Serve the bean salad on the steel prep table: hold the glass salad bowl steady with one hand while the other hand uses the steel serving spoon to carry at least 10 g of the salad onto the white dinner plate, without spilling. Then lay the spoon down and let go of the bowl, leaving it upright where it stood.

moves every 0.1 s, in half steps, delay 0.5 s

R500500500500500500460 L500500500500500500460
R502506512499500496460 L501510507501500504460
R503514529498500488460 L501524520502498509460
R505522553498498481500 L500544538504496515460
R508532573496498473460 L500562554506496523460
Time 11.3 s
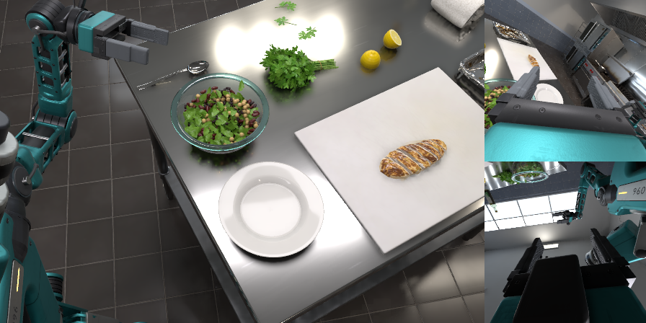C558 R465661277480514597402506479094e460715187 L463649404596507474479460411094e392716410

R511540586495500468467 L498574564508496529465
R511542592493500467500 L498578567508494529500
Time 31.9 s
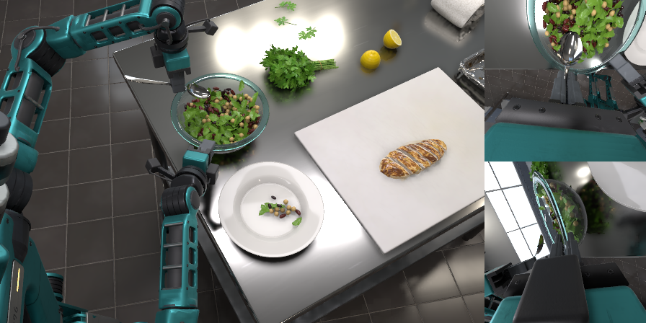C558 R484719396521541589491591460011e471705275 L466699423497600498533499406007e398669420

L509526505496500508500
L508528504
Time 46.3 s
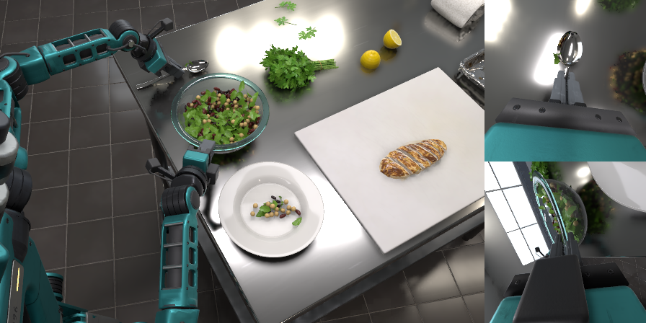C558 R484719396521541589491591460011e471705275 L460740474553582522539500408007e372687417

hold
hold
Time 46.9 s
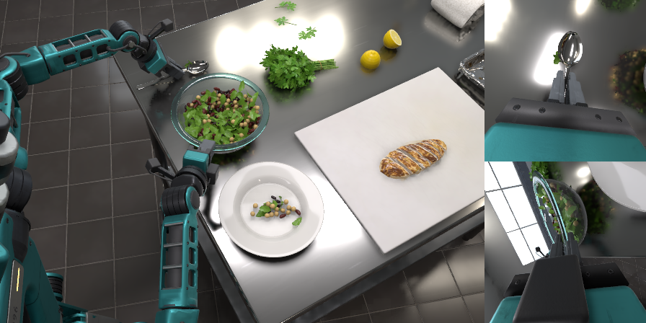C558 R484719396521541589491591460011e471705275 L460740474553582522539500408011e372686417

L500468500
L499452496
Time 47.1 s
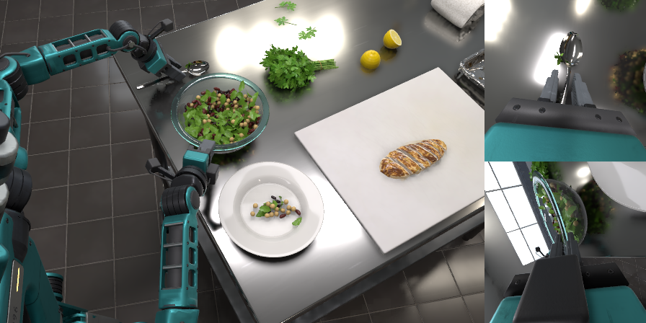C558 R484719396521541589491591460011e471705275 L460740474553582522539500408032e372686417

L494440489
R498496488 L490430475
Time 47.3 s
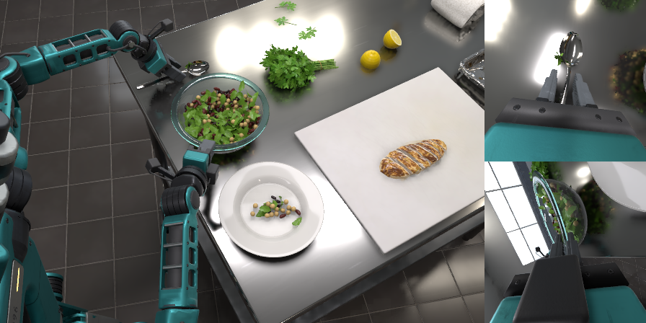C558 R484719396521541589491591460011e471705275 L460740474553582522539500408032e372686417

R494486471500500500518 L481422461
R490478456 L477418449
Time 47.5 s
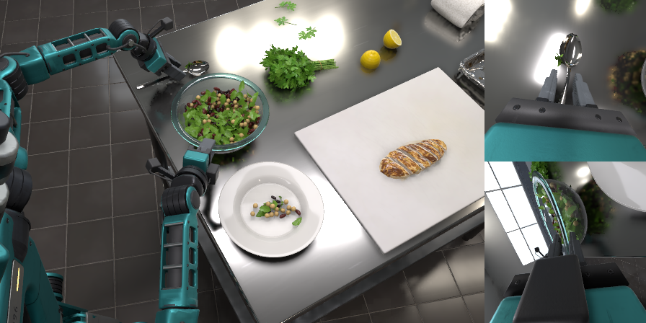C558 R484719397521542589491591459022e471705275 L460738474553582522539500408032e372686417

R488474450 L475420448e477516488
R484466443 L480432457e489512493
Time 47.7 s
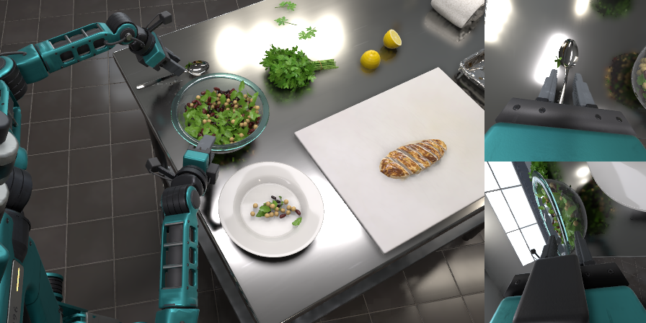C558 R484719397520542588491591459040e471705275 L459732473553582522539500408032e371686417

R482454434 L485450469e495506497
R480444428 L492472481
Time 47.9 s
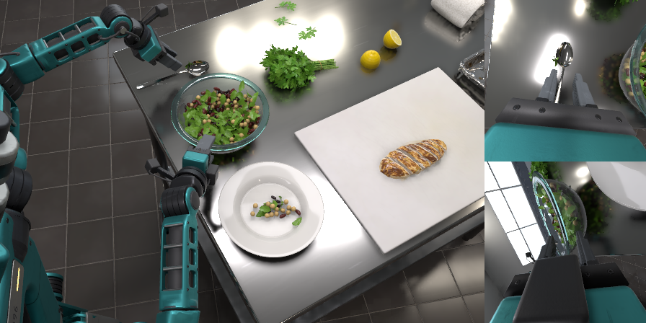C558 R484718395520542588491591459046e471705274 L458724470553582522539500408032e369687416

R478440425 L498488491
R481448436
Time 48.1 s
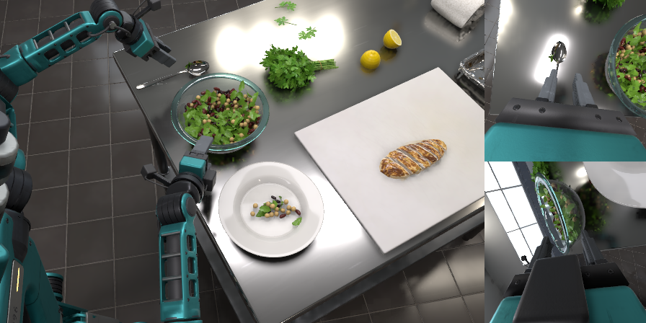C558 R482715389521542588491591459060e473706270 L455714464553582523539500408032e366688414

R486460452
R491478474
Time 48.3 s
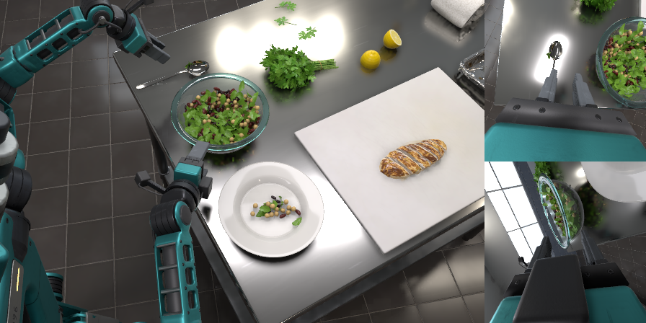C558 R480711383521542588491591459060e476707265 L453707460553582523539500408032e364690413

R497492490
hold
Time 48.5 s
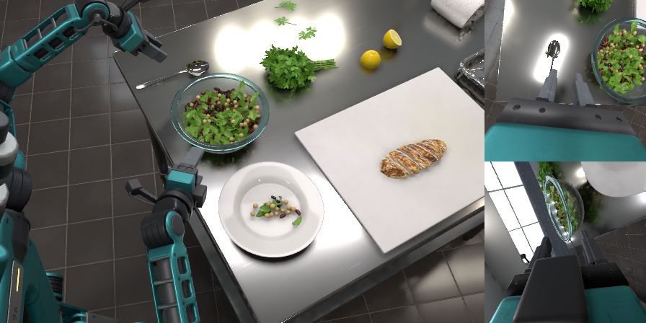C558 R479706376521542589491591459060e479706259 L452705458553582523539500408032e364690413

hold
hold
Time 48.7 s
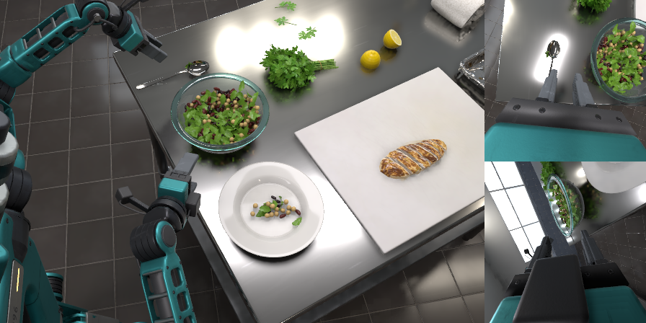C558 R476700369521542589491591459060e481704254 L452705458553582522539500408032e364690413

hold
hold
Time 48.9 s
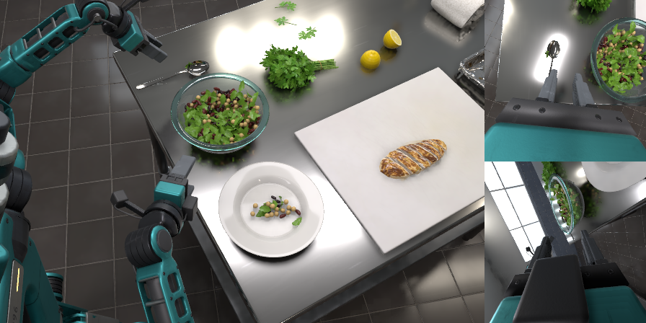C558 R475698365521542588491591459060e482703252 L452705458553582522539500408032e364690413

hold
hold
